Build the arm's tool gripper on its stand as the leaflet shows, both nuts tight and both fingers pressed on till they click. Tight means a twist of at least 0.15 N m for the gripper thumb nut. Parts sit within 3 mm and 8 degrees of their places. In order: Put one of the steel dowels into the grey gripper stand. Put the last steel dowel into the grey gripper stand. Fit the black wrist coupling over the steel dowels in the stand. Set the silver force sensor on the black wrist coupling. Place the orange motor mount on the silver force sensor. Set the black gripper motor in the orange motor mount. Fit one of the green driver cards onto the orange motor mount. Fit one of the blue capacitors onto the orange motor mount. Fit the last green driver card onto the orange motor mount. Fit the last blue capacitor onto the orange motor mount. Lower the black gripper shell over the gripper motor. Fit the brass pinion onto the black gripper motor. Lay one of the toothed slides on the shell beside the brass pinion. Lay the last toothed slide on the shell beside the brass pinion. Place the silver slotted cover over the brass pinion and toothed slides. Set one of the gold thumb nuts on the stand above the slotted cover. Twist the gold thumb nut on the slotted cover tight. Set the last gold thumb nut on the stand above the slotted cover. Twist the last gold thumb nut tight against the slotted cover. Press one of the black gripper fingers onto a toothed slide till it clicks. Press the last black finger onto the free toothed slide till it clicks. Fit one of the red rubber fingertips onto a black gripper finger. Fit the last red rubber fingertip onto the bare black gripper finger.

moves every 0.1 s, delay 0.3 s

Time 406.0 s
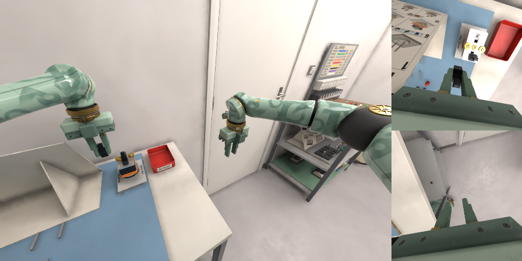C531 R537596357501600500587499549027e589534306 L425572335501600498588499547019e388530272 E492531

L504529524
L504524514
L504516507
hold
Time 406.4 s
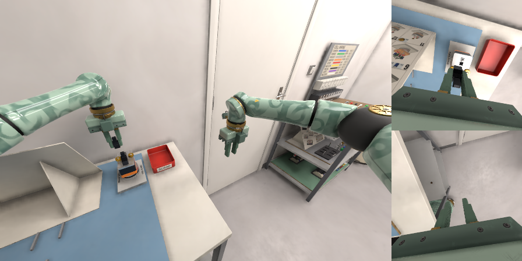C531 R537596357501600500587500549027e588534306 L424581353501600499588499547019e402536284 E492531

L501502500
hold
hold
hold
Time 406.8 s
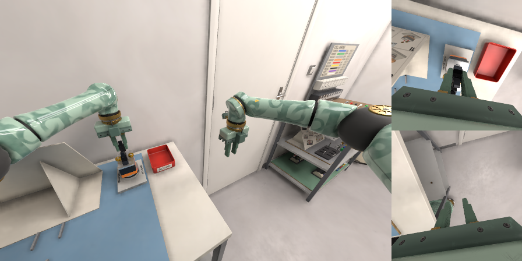C531 R537596357501600500587500549027e588534306 L425587356501600500588499547019e406540287 E492531

L501500500
L501502500
L501503500
L500503500
L500502500
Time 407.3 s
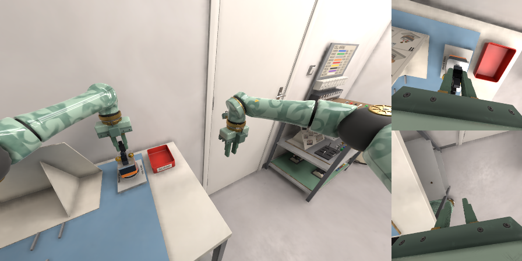C531 R537596357501600500587500549027e588534306 L425588357501600500588499547019e406540287 E492531

L500502499
L500502499
L500502499
L500502500
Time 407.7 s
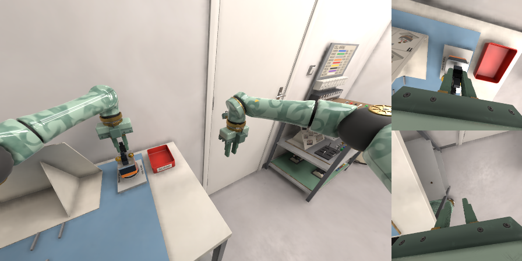C531 R537596357501600500587500549027e588534306 L425589357501600500588499547019e407541287 E492531

L500502500
L500503499
L500503499
L500503500
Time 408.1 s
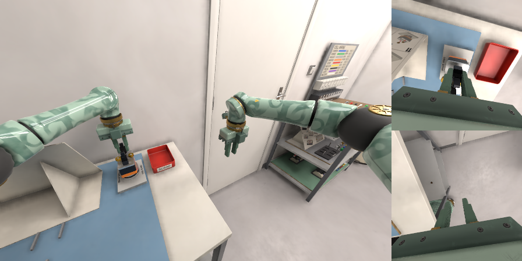C531 R537596357501600500587500549027e588534306 L425590357501600500588499547019e406542287 E492531

L500502500
L500502499
L500504499
hold
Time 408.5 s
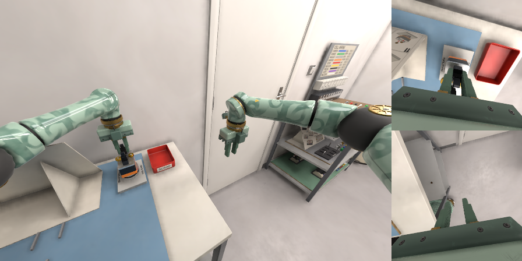C531 R537596357501600500587500549027e589534306 L425591357501600500588499547019e406543287 E492531

hold
L500501500500501500500
L500500500500501500515
L500500500500500500508
hold
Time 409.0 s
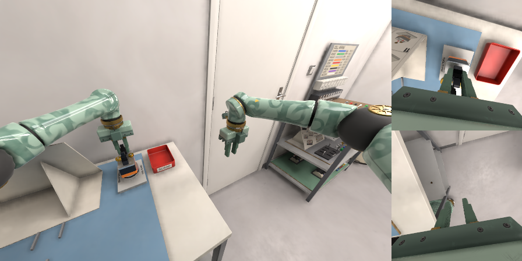C531 R537596357501600500587500549027e588534306 L425592357501600500588499547019e406543287 E492531

hold
hold
hold
L500492499
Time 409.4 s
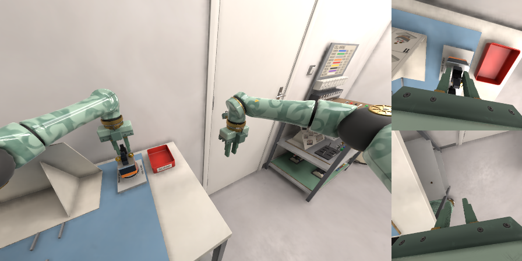C531 R537596357501600500587500549027e588534306 L425592357501600500588499547027e406543287 E492531

L500483499
L500468498e502480499
L502458496500501500500
L505462487499503500500
L508476476498506499504
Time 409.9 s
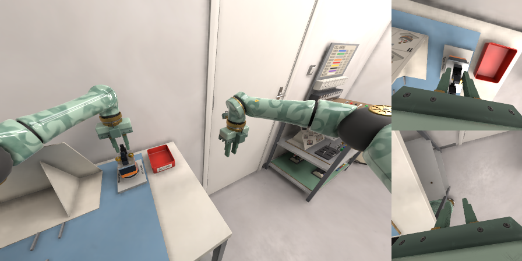C531 R537596357501600500587500549027e589534306 L425587357501600500588499547027e406541287 E492531

L511495462497509499500
L513510449496511498500
L514519441496513498500
L512522439495514498500
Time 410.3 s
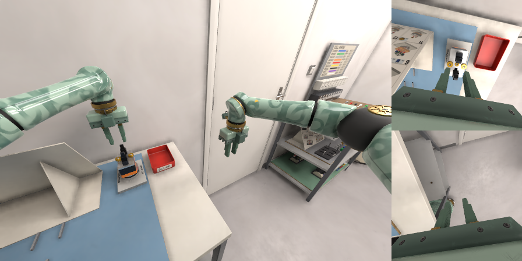C531 R537596357501600500587500549027e588534306 L427575350502600499591499541031e404533284 E492531

L509524439494515498500
L505524439494515499500
L501524440494515499500
L498523441494515499500
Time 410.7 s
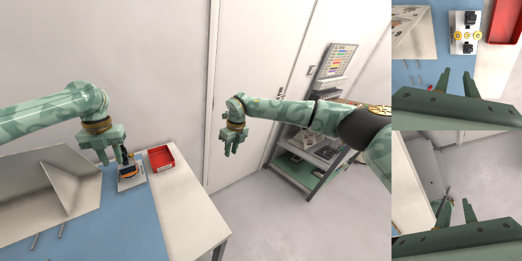C531 R537596357501600500587500549027e588534306 L433582326502600494597499523031e389537274 E492531

L495523443494515499500e480510474
L492524444494515500500
L488523445494515500500
L484523447494514500500
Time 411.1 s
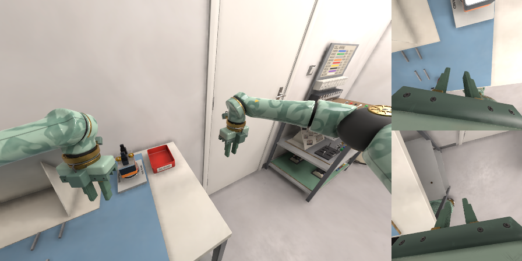C531 R537596357500600500587500549027e588534306 L433592302501599487600499502031e378542264 E492531

L482523451495513501500
L483523458496512501500
L487521470496509501500
L491518481497505500500
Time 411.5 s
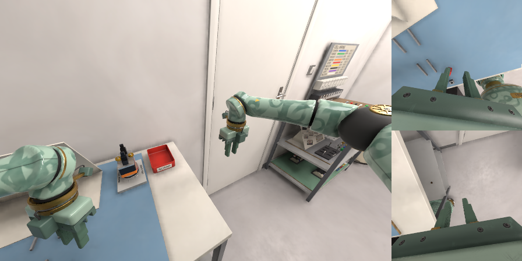C531 R537596357501600500587500549027e589533306 L427601280497598480598499481031e371546251 E492531

L496511491
L499504496500501500500
hold
hold
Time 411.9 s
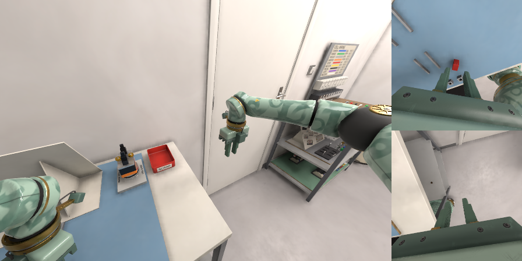C531 R537596357501600500587500549027e589533306 L422610269494597477596499471031e367550241 E492531

Re498497499 L499506501e502499500
L498513502
L498517501
L498517500
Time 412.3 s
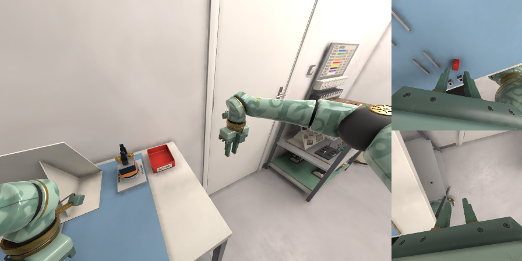C531 R537596357501600500587500549027e589534306 L422610269494597477595499470031e366551240 E492531

L499511501
hold
hold
hold
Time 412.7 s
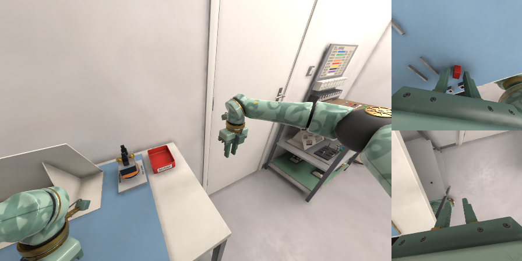C531 R537598357501600500587500549027e588535306 L421619270494597477595499470031e367555240 E492531

L500500500500499500476
hold
hold
hold
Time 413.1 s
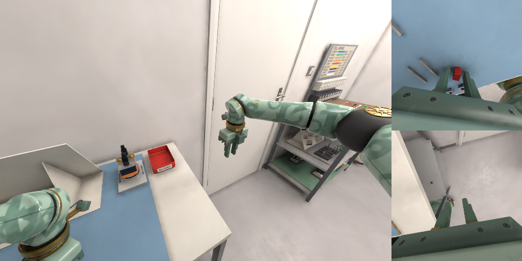C531 R537598357501600500587500549027e588535306 L421620270494597477595499470031e367555240 E492531

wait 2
L500496500
L500491500
L502483503500499500500
L506475508500496500500
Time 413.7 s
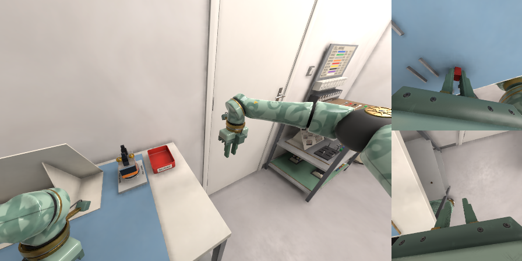C531 R537598357501600500587500549027e588535306 L421620270494597477596499471014e367555240 E492531

L512467516500490500500
L516462525499485500500
L521460536499480500500
L525458544500475500500
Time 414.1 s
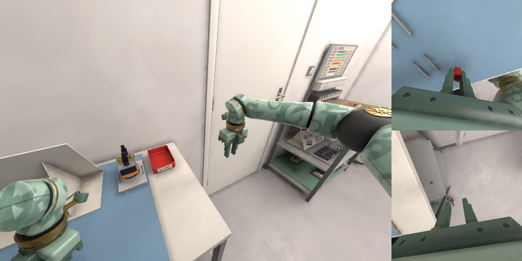C531 R537598357501600500587500549027e588535306 L423611273495597477597499475014e367553242 E492531

L526459548500471500500
L525460549500469500500
L522463549500468500500
L518467548501468500500
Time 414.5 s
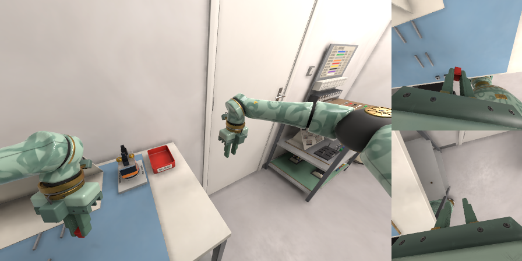C531 R537598357501600500587500549027e588535306 L432594289502597476600499506014e373544255 E492531

L514476545501468500500
L511484544501468500500
L507493543501469500500
L503498542501468500500e514494511
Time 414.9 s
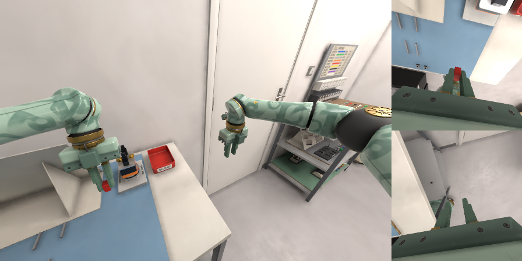C531 R537598357501600500587500549027e588535306 L440579309513597478586500550014e382534267 E492531

L499501539501468500500
L495501537501468500500
L491502536501468501500
L488502535501468501500
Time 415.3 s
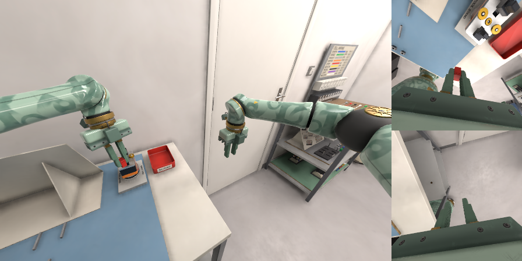C531 R537598357501600500587500549027e588535306 L443576327522597486555500584014e390530274 E492531

L485502533501468500500
L481502530501469500500
L477503527501470501500
L476503524501471501500
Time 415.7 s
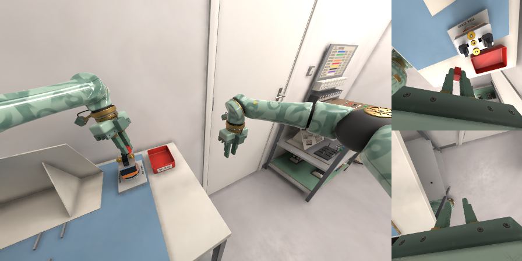C531 R537598358501600500587500549027e588535306 L440577342525597497512500599014e395529278 E492531

L478503519501475500500e501497500
L480504514500480500500
L485505509500487501500
L491506505500492501500
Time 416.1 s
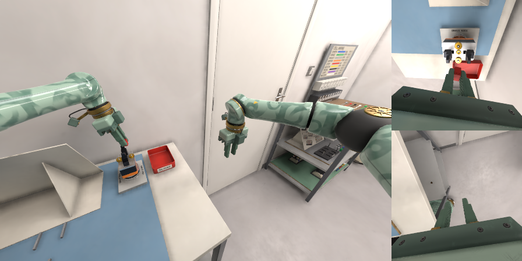C531 R537598358501600500587500549027e588535306 L431577353525597508470500595014e397529280 E492531

L496504502
hold
hold
hold
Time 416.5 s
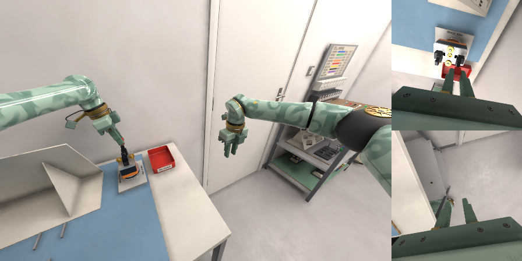C531 R537598358501600500587500549027e588535306 L426579357523597511453500588014e398529280 E492531

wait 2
L500501499
L500503499
L500503499
L500502499
L500502499
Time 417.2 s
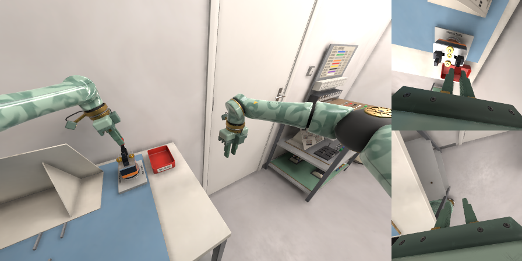C531 R537598358501600500587500549027e588535306 L426580357523597512453500589014e398529280 E492531

L500502499
L500502500
L500502500
L500503500
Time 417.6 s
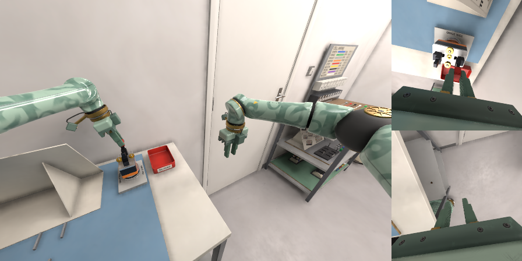C531 R537598358501600500587500549027e588535306 L426581357523597511454500589014e397530280 E492531

L500504499
L500505499
L500505499
L500505499
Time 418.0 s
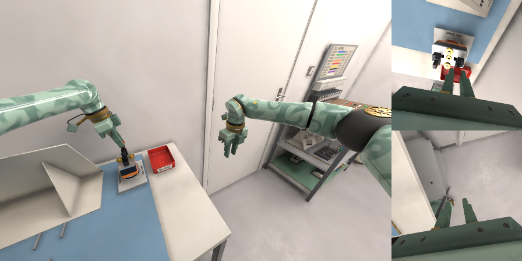C531 R537598358501600500587500549027e588535306 L426582357522597511454500589014e397530280 E492531

L500505499
L500504499
L500503500
L500502500
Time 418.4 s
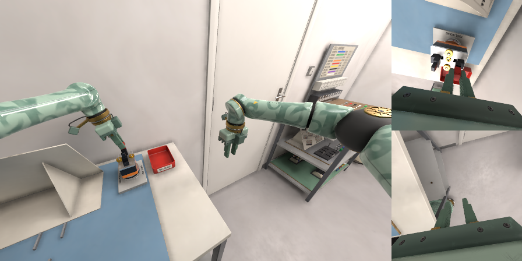C531 R537598358501600500587500549027e588535306 L426585357523597512454500589014e397532280 E492531

L500503500
hold
hold
L500501500
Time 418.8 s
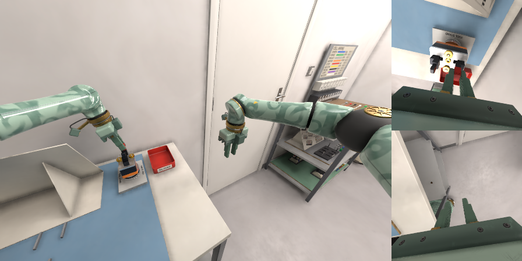C531 R537598358501600500587500549027e588535306 L426586357523597512454500589014e397532280 E492531

L500500500500500500514
L500500500500500500508
hold
hold
hold
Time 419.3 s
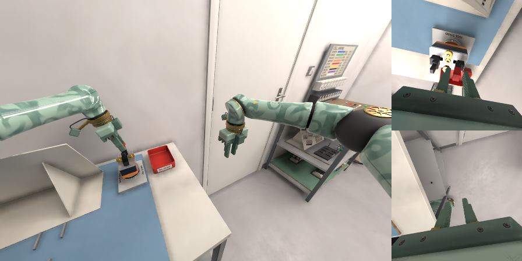C531 R537598358501600500587500549027e588535306 L426586357523597511454500589028e397532280 E492531

hold
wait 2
L500495499
L500489499
L501480499
